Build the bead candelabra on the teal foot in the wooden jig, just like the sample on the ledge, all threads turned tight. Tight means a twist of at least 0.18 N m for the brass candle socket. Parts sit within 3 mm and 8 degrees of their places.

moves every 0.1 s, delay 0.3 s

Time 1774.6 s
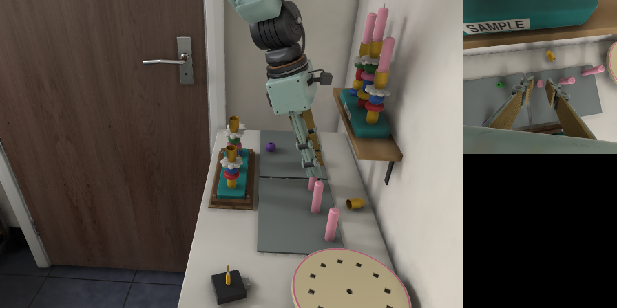C533 R550628436532594488466500406036e453464402

hold
R500500500
hold
hold
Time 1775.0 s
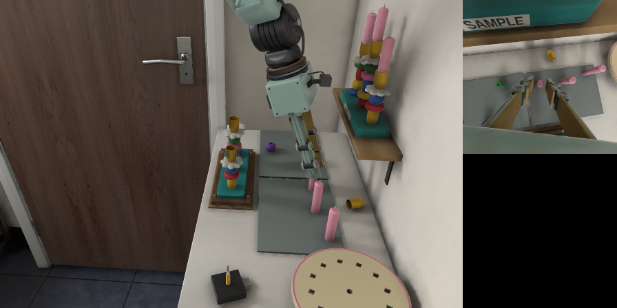C533 R550628436532594488466500406027e453464401

hold
hold
R500500500500500500493
R500500500500500500504
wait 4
R500491500
R500484500
R499490500
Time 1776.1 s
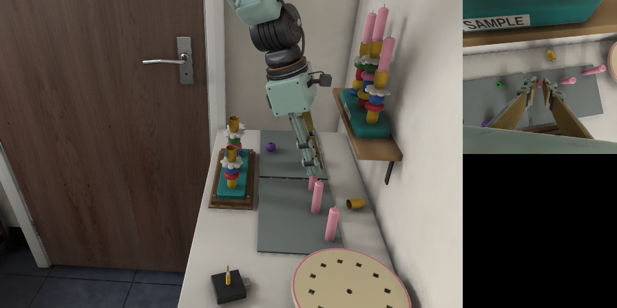C533 R550628436532594488466500406018e453464402

R500504499
R501512499
R500510500
R500507501
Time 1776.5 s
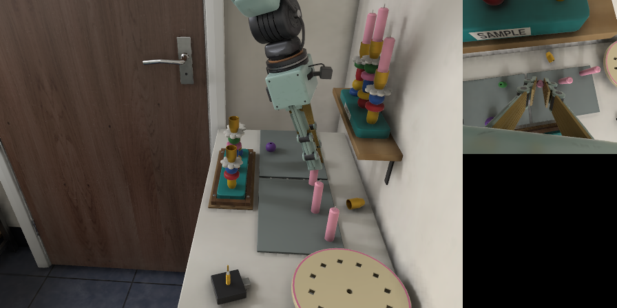C533 R549624436532594488466500406018e452462401

hold
hold
R500500499501500500511
hold
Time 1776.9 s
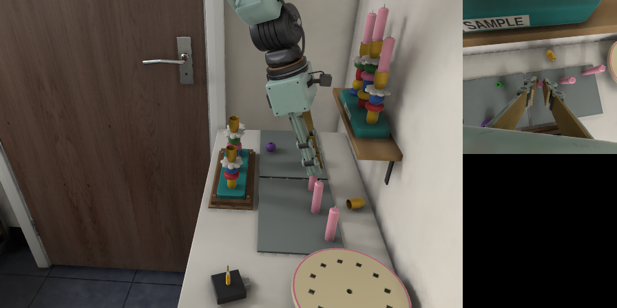C533 R550628436532594488466500406018e453464402

hold
hold
R500500500
hold
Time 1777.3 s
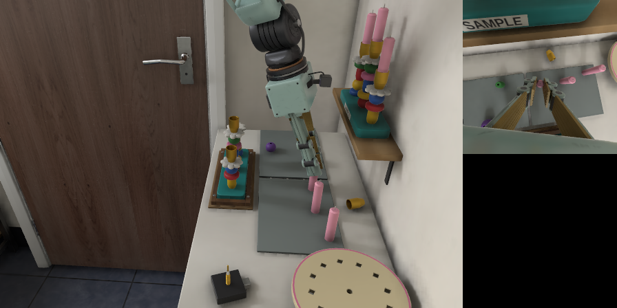C533 R550628436532594489466500406029e453464401

hold
hold
hold
hold
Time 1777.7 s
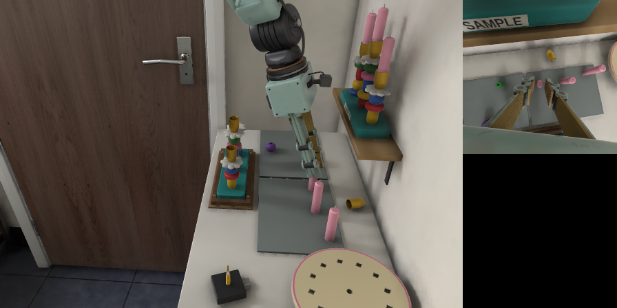C533 R550628436532594489466500406030e453464401

hold
hold
hold
hold
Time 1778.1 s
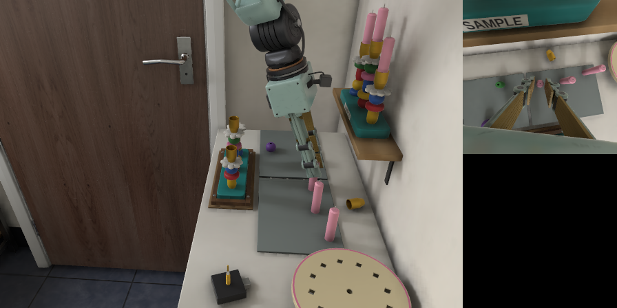C533 R550628436532594489466500406030e453464401

hold
R500483500
R500467500500500500506
R499466500
R500481500
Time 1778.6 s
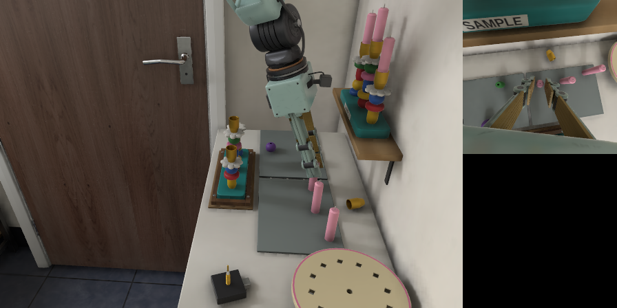C533 R550626436532594489466500406030e452462401

R500494500
hold
hold
hold
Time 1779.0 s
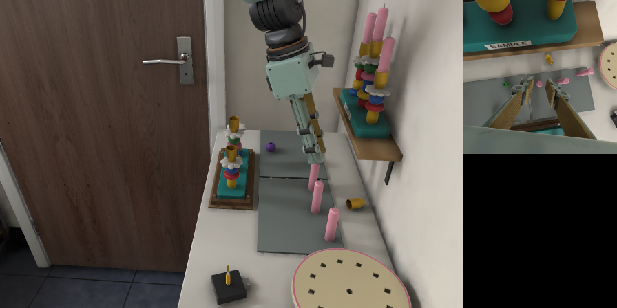C533 R549616436532594489466501406036e449456399

hold
hold
R500515500
R500529500
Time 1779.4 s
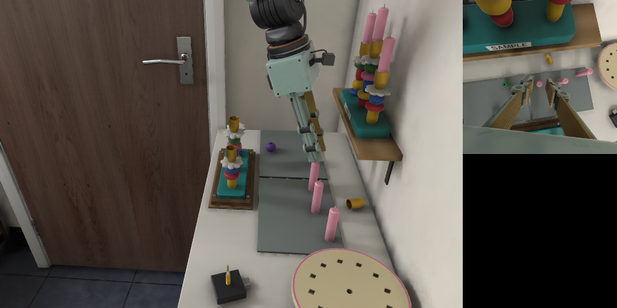C533 R549616436532594489466500406036e449456399

R501533500
R500523500
R500510501
hold
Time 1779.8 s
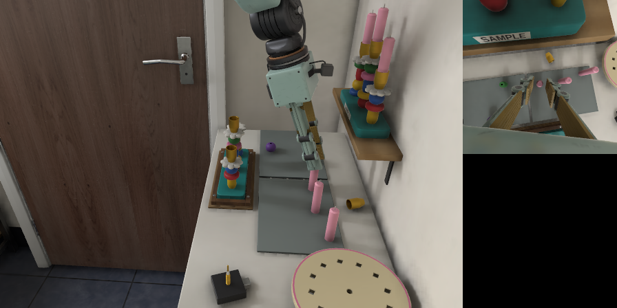C533 R549625436532594489466500406036e452462401

hold
R500500499500500500478
hold
R500500500
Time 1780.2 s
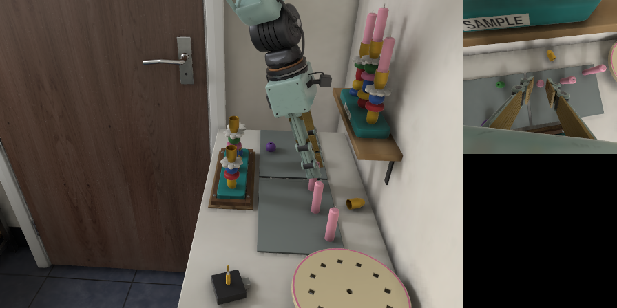C533 R549628436532594489466500406036e453464401

hold
hold
hold
R500500500500500500493
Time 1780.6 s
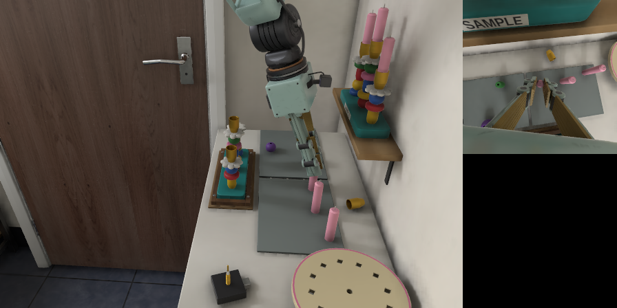C533 R549628436532594489466500406018e453464401

R500500500500500500504
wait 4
R500491500
R500484500
R499490500
R501504500
R501511500
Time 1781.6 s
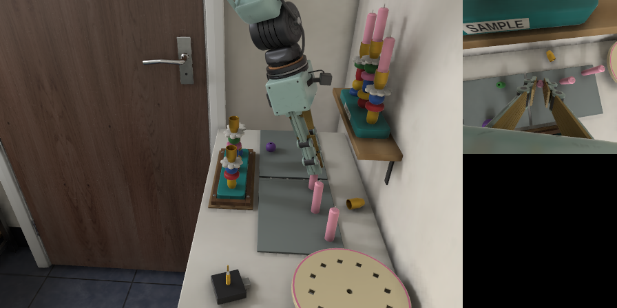C533 R549624436532594489466500406018e452462401

R500510500
R500506500
R500503500
hold
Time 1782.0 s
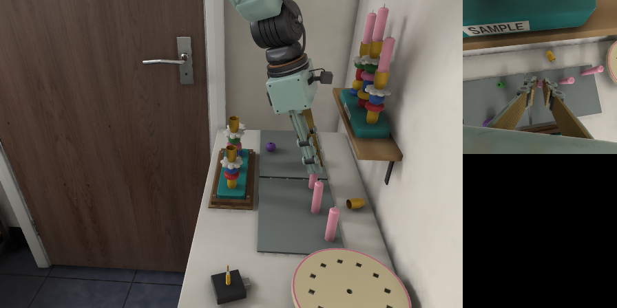C533 R550627436532594489466500406018e453463401

hold
R500500500500500500511
hold
hold
hold
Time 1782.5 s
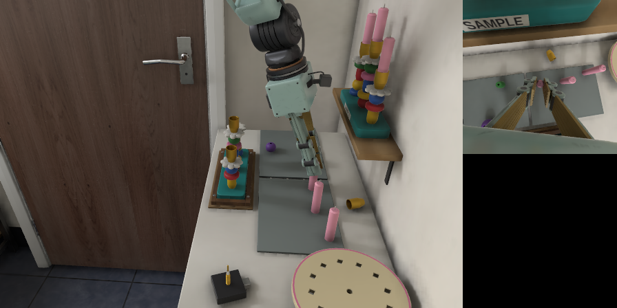C533 R550628436532594489466500406018e453464401

hold
hold
hold
hold
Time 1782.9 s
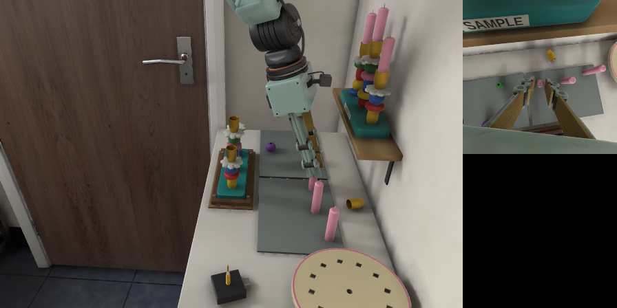C533 R550628436532594489466500406030e453464401

hold
R500483500
R500468499500500500506
R499467499
